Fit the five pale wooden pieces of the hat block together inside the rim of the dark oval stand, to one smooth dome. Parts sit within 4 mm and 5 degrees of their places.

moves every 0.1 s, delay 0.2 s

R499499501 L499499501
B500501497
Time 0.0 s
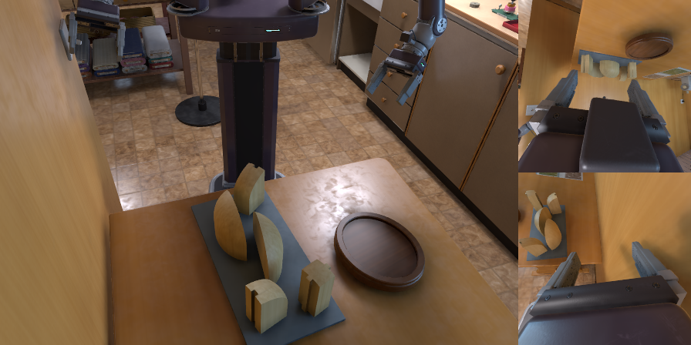C541 R404603475507555417410468471094e424511547 L588642494446569451557487419094e598538537

B501505490
R500500501 B503511480
B505517469
B506522459
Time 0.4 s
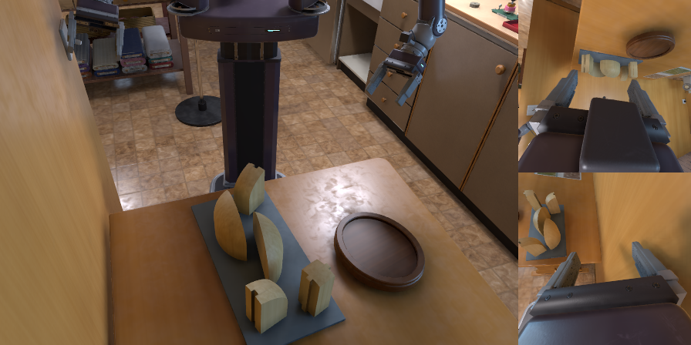C541 R403603478505555417409468474094e425511549 L587642491445569453555487417094e599537534

B508527450
B509532441
B511535433
L501500500 B512538428
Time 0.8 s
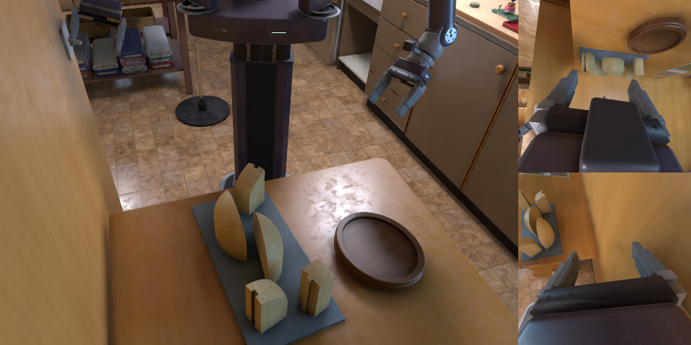C541 R400603487495555417407468484094e429511553 L585642478440569460545487412094e601537522

B513541423
B513543419
B514544417
B514544416
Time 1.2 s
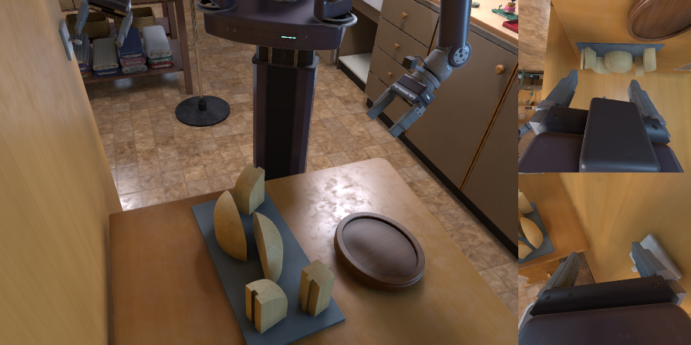C541 R397603504477555420405468505094e439511562 L576642456433569473525487404094e601538497

B515544416
B514543418
B513542422
B512539426
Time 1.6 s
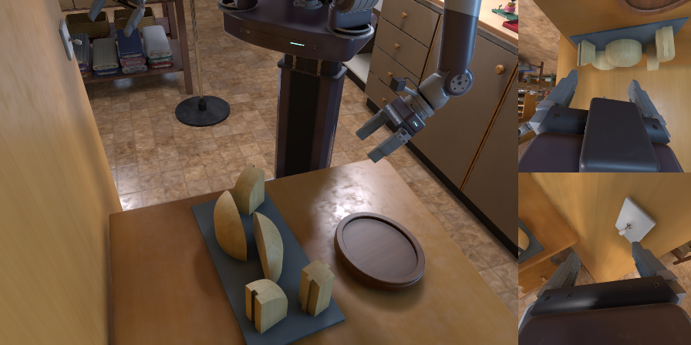C541 R399603525457555429410468530094e457511571 L559642432428569492499488401094e592538461

B511536432
B510532439
B508528448
B507523456
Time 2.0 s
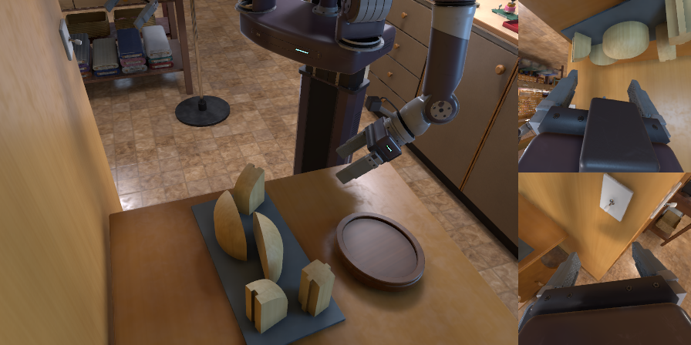C541 R405603540443555439418468547094e470511574 L542642417428569507479488403094e580538439

B505518466
B503512476
B502507487
hold
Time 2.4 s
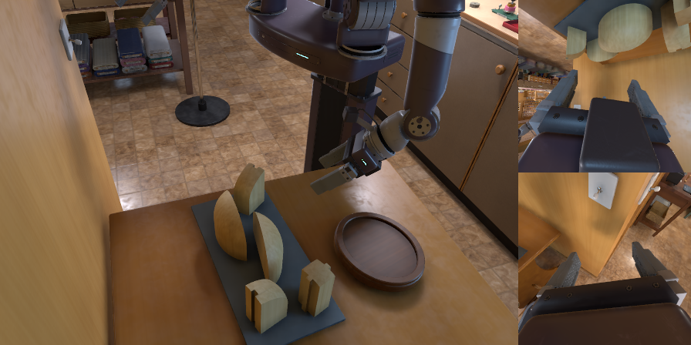C541 R408603547437555445423468555094e477511575 L532642411429569514469488406094e573537429

hold
hold
hold
hold
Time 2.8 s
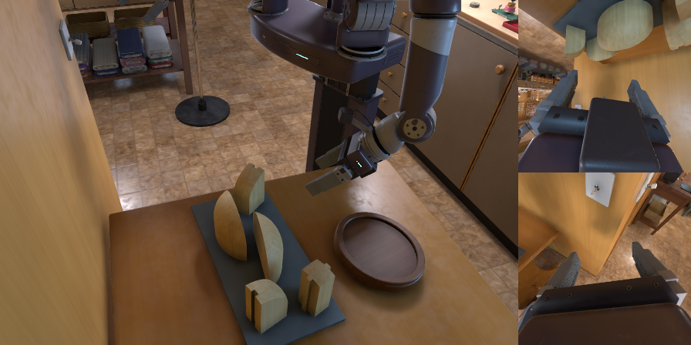C541 R408603548437555446424468556094e478511575 L531642411429569515468488406094e572537428

L499508508499504495482
L496517517497509490500
L493527527496515484500
L493534533494519479500
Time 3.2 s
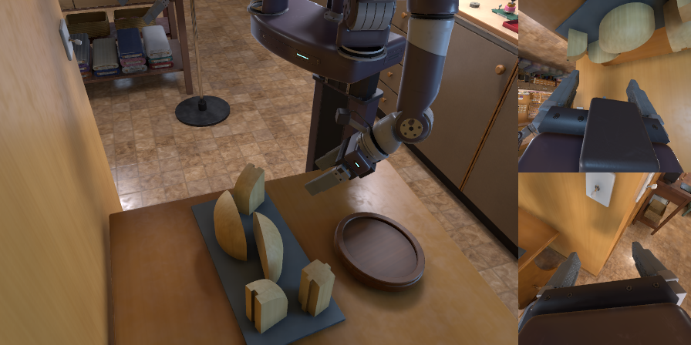C541 R408603548437555446424468556094e478511575 L530646414435574518462488408076e569538428

L495535534492521478500
L498531530490522479500
L500526526488524480500
L500523522487525481500
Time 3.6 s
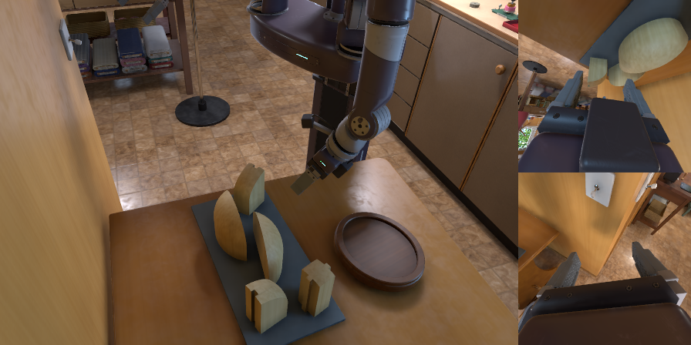C541 R408603548437555446424468556094e478511575 L528660427466591524435495425076e553540429

L498519517485526484500
L496515513483526486500
L493510510482527489500
L490507509481528491500
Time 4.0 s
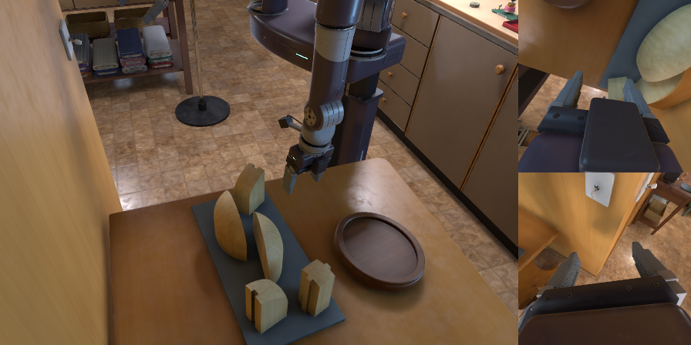C541 R408603548437555446424468556094e478511575 L528668433492599513413500450076e539541433

L486503508481528494500
L481500508481528496500
L476498509482528499500
L471495511483529502500
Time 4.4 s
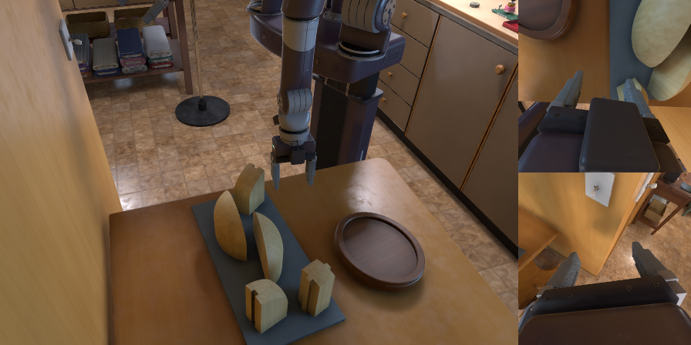C541 R408603549437555446424468556094e478511575 L521671437504598482400503493076e526545453

L468492515484528504500
L466491519485528506500
L465489523486527508500
L466489525488525509500
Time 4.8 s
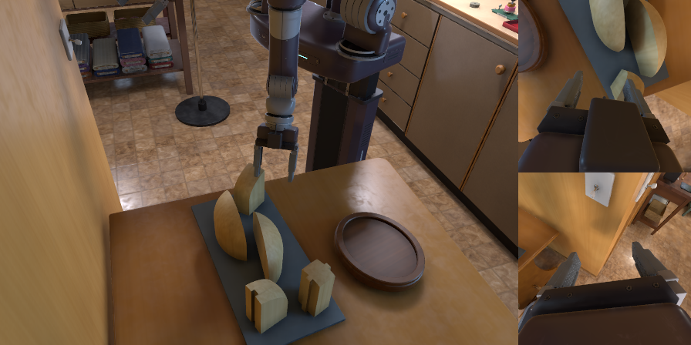C541 R408603548437555446424468556094e478511575 L508668443488591461406502533076e522546469

L475491520491518507500
L486494512495511504500
L495497504498505502500
hold
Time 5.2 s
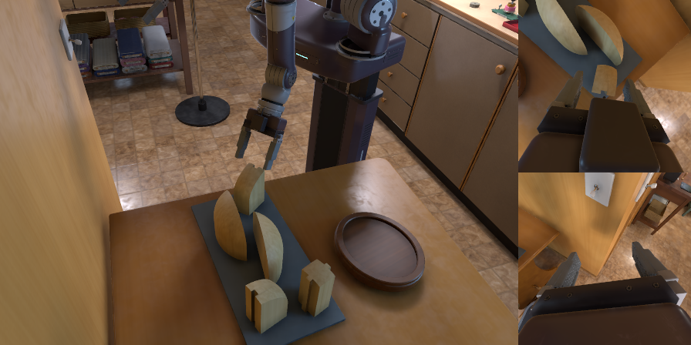C541 R408603549437555446424468556094e478511575 L497664451468583454418500558076e521547479

L501500500
L501500500
L501501500
L501510498
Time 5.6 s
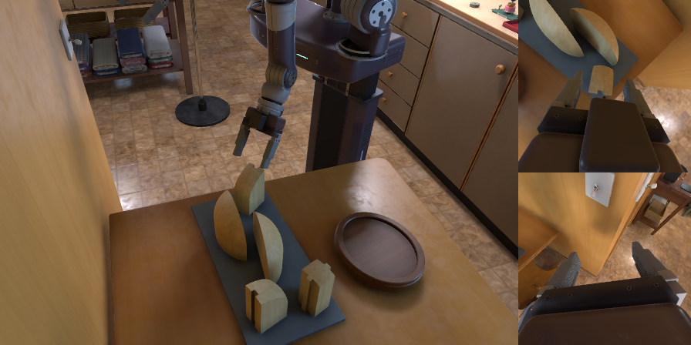C541 R408603549437555446424468556094e478511575 L497665451467583455419500559076e521547479

L500520496501500499500
L498530493
L496535492
L497532493
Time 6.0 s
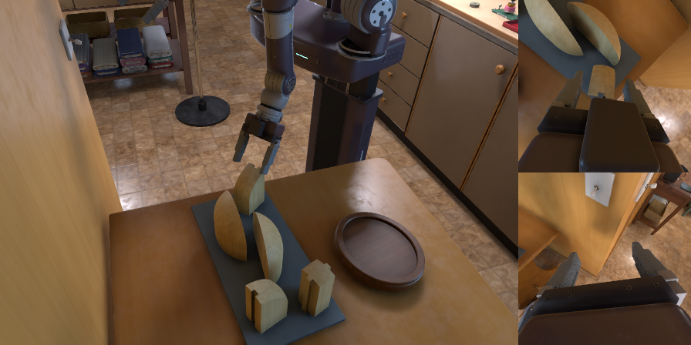C541 R408603549437555446424468556094e478511575 L496672449468583455419500559076e518555476

L498524494
L499515496
L500510498
hold
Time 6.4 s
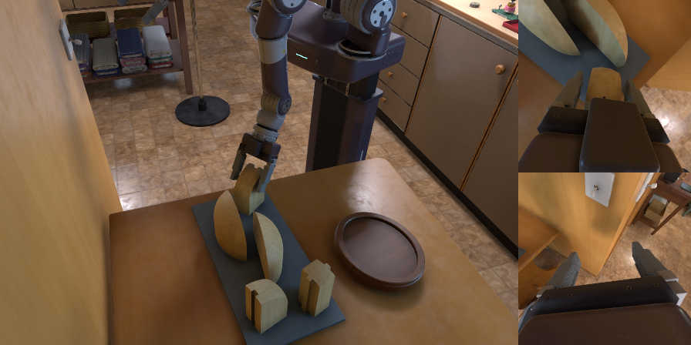C541 R408603548437555446424468556094e478511575 L494683447468583455419500559076e515566473

L500501500
hold
L501500500500500500460
hold
hold
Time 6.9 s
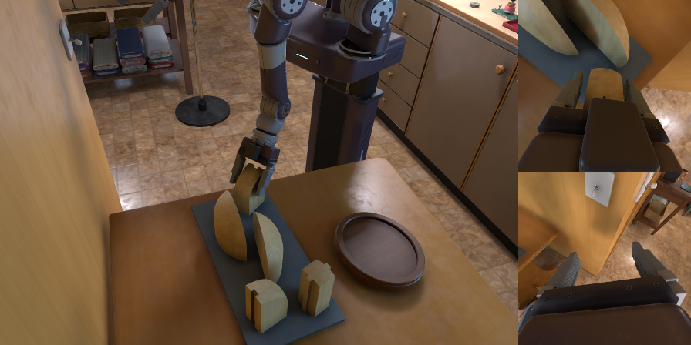C541 R408603549437555446424468556094e478511575 L494685447468583455419500559076e515567473

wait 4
L502499500
L502498500
L502498500
hold
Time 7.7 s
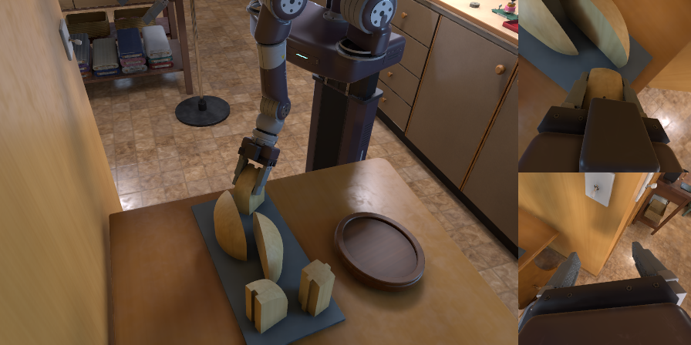C541 R408603549437555446424468556094e478511575 L494685446468583455419500559057e515567473

hold
L507491496500497500500
L516482491500493500500
L528474483500488501500
L539470477499484500500
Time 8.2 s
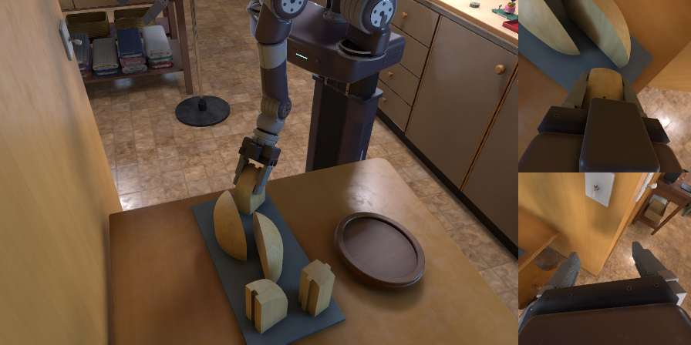C541 R408603548437555446424468556094e478511575 L496682445469584455417500556057e517564472

L548474471499480500500
L554482467499478500500
L557489466499477500500
L559493466499476499500
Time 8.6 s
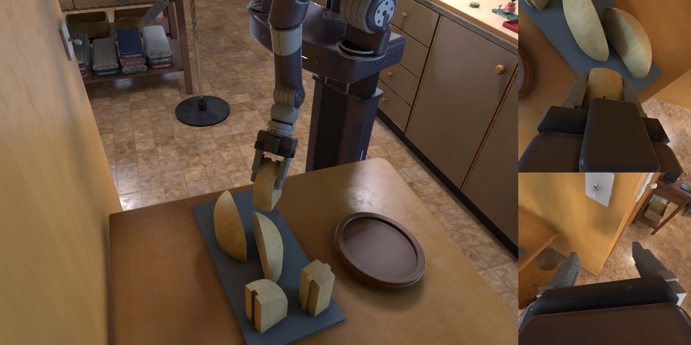C541 R408603549437555445424468556094e478511575 L510673437478584450408500539057e523555467

L559494466499476499500
L559494467499476500500
L558494467499477500500
L558494467499477499500
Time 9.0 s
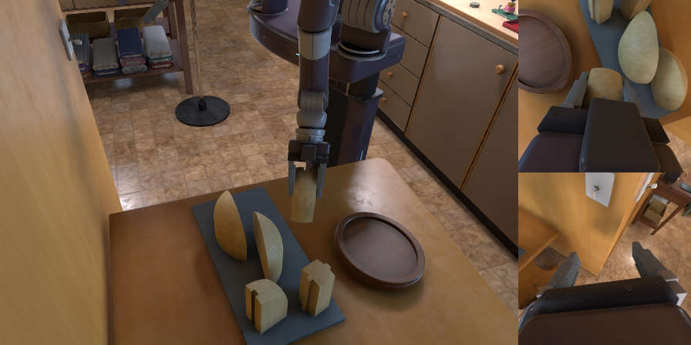C541 R408603548437555445424468556094e478511575 L536669421498583445400500504057e540552453

L558494468499477499500
L558495469500477499500
L555498470499480499500
L550501472499484499500
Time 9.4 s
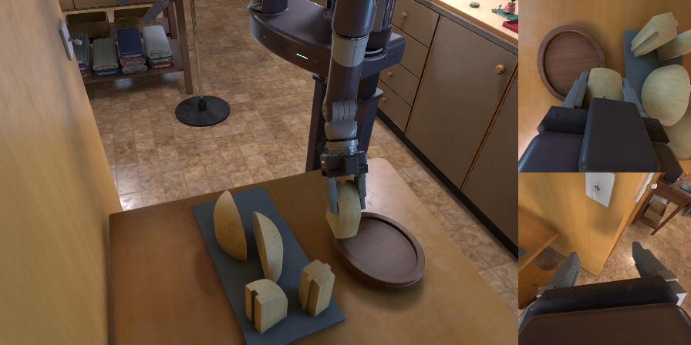C541 R408603548437555445424468556094e478511575 L556668410513583446403500476057e551551446

L545503475499488500500
L539504478500491500500
L528503485500494499500
L516501491499496499500
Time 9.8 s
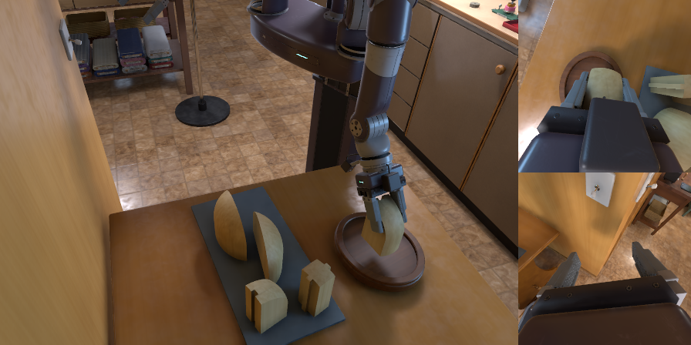C541 R408603548437555445424468556094e478511575 L579669397526583451412499452057e566553438

L507500496
hold
hold
L500498501
